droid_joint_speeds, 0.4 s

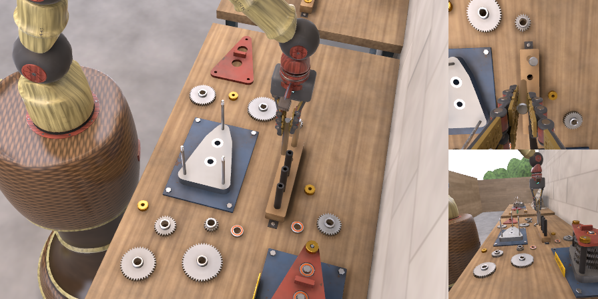R joints 10 15 24 94 1 45 -81, 592 -96 1014, 1 0 -100, 94 -34 1, 14. Torso joints 260. Camera 386 -898 2018, 4 59 -80, 100 -6 0

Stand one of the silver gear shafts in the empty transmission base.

[0.08, -0.51, 0.12, 0.56, 0.00, -0.17, -0.08, 1.00, 0.000]
